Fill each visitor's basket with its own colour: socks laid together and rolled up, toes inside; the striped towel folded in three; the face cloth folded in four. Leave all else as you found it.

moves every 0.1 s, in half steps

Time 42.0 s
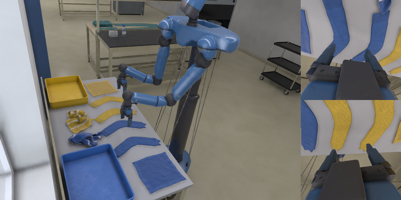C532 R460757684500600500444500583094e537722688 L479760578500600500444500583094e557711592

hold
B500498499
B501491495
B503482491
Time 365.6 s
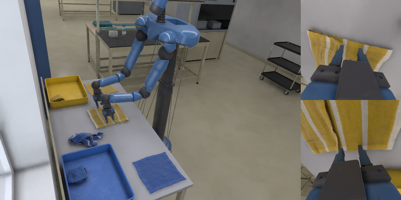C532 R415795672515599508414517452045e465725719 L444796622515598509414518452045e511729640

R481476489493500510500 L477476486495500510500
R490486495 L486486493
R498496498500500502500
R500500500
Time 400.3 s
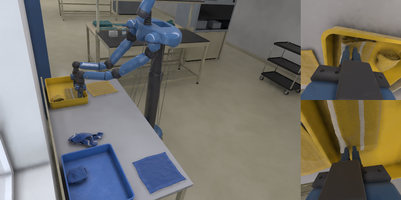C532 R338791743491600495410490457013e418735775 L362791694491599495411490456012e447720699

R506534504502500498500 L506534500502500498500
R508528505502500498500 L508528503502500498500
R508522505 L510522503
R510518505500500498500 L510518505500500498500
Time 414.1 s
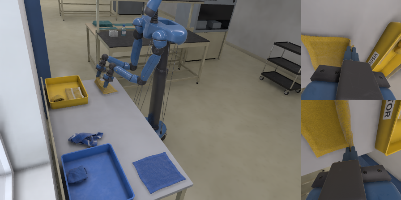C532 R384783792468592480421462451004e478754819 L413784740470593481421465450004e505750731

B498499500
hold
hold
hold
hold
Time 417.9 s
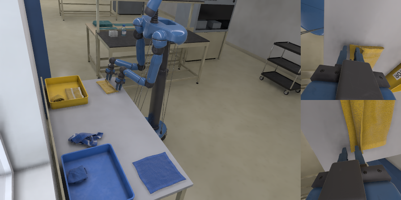C532 R412799810484598490417481448026e501753822 L445799760484598490417481448025e525754729

R523472514511500481500 L523470514511500481500
R515462509509500485500 L515464509509500485500
R510462507507500488500 L510462507507500490500
R506476504 L504476502502500494500
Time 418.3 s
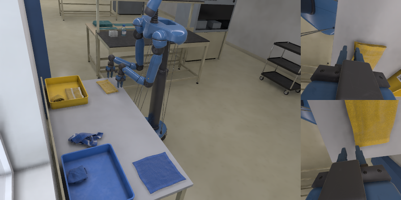C532 R415792812493600496415492447030e496754822 L448792762493600496415492447025e522754730

R502492500
hold
hold
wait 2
R500496500 L500494500
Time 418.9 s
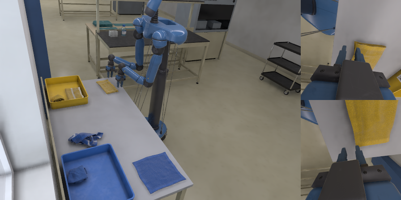C532 R415791812494600496415493447030e496754822 L448791762494600496415493447029e521753730

R500484500e500484500 L500482500e500484500
R500466500e500466500 L500466500e500466500
R500452500e498458500 L500454500e500456500
R502450500e496458500 L502450500e498458500
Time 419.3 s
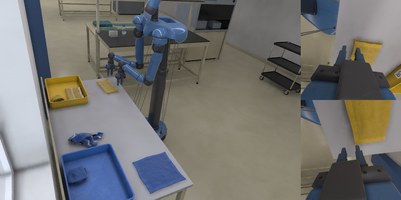C532 R415784812494600496415493447030e495748822 L448784762494600496415493447029e521747730

R500454500e498460500 L502454500e500460500
R500460500e498460500 L500460500e500460500
R500460500e500460500 L500460500e500460500
R500462500e500460500 L500462500e500460500
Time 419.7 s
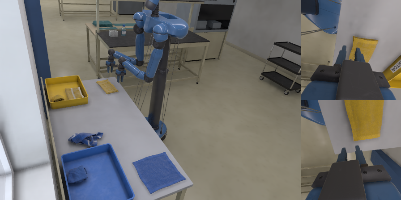C532 R415774812494600496415493447030e495739822 L448774762494600496415493447029e521739730

R500472500e504460500 L500474500e504460498
L500490500
hold
hold
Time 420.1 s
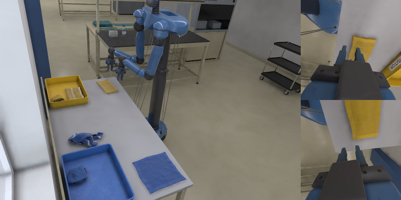C532 R415771812494600496415493447030e496734822 L448771762494600496415493447029e521733730

hold
hold
R490498495500506500500 L499494488500502502500
R481498489500514498503 L496490472498502506500
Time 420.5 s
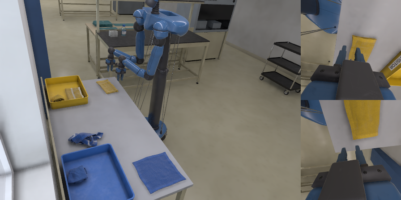C532 R414771812494600496414493449030e495734822 L448771761493600496415492448029e521734730

R471500484500524496500 L491488453495502508500
R463504479500532496505 L486484441495504510500
R460504477500534498500 L487482435495504510500
R459504479500534498500 L487480433493504512500
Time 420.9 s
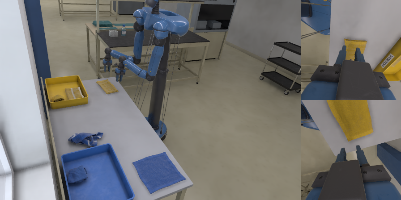C532 R407772808495600498405495469035e486735821 L446767749487599493415485450029e525734727

R463506481500534496500 L489478431493504512500
R469506484500534496503 L489476433493506512500
R473508484500534498500 L489474431493506512500
R477508486500534498500 L489474431493504510500
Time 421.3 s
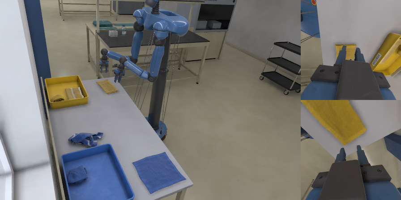C532 R400773804498600499400498495038e477734819 L443762734478597490414475454029e529735725

R483508489500534498500 L489474431493504510500
R486510493500534496504 L487472429493504512500
R492510495500532496500 L487470427491502513500
R498510498500532498500 L487470427491502515500
